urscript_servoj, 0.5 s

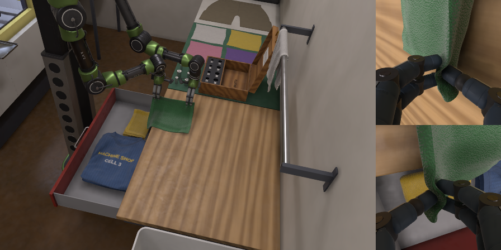R joints -40 3 97 17 -85 131, 392 41 894, 1 -30 -95, -1 -95 30, 0, tips 0 -9 142, 12 6 145, -12 7 146. L joints -9 20 71 3 -91 -81, 581 43 893, 0 -68 -73, -1 73 -68, 0, tips 0 12 142, 12 -5 144, -12 -4 144. Torso joints 735. Base. Camera 769 -1338 2128, -9 70 -71, 97 22 9
servoj([-0.7060, 0.0542, 1.6947, 0.2892, -1.4748, 2.2861]) # right
rq_move(255) # right
set_thumb([0.000, -0.009, 0.142]) # right
set_index([0.012, 0.006, 0.145]) # right
set_middle([-0.012, 0.007, 0.146]) # right
servoj([-0.1542, 0.3460, 1.2414, 0.0516, -1.5821, -1.4134]) # left
rq_move(255) # left
set_thumb([0.000, 0.012, 0.142]) # left
set_index([0.012, -0.005, 0.144]) # left
set_middle([-0.012, -0.004, 0.144]) # left
set_torso([0.735])
set_base([0.000, 0.000, 0.0000])

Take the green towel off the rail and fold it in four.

servoj([-0.7785, 0.1351, 1.4713, 0.2884, -1.3234, 2.3098]) # right
set_thumb([0.000, 0.008, 0.133]) # right
set_index([0.012, -0.009, 0.138]) # right
set_middle([-0.012, -0.009, 0.137]) # right
servoj([-0.0615, 0.3502, 1.1006, 0.0681, -1.4461, -1.5165]) # left
set_thumb([0.000, -0.005, 0.134]) # left
set_index([0.012, 0.008, 0.137]) # left
set_middle([-0.012, 0.009, 0.137]) # left
set_base([0.000, 0.000, 0.0002])
